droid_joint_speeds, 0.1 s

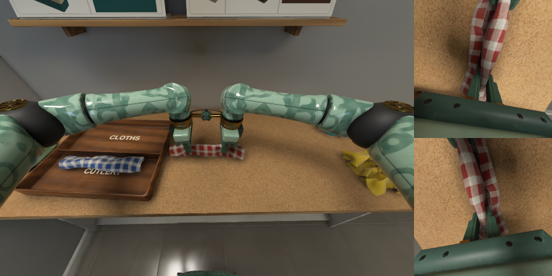R joints 99 23 -92 90 118 -98 8, 535 -63 862, 0 9 -100, 100 -1 0, 15. L joints 100 23 -93 90 119 -99 7, 536 70 862, 0 -7 -100, -100 0 0, 13. Torso joints 232. Base. Head 0 46. Camera 194 0 1267, 70 0 -72, 0 -100 0

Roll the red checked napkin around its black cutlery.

[0.02, 0.01, 0.01, 0.02, 0.03, -0.01, 0.01, 0.89, 0.03, 0.01, 0.00, 0.02, 0.03, -0.01, 0.02, 0.91, 0.000, 0.000, 0.000, 0.00, 0.00, 0.00]
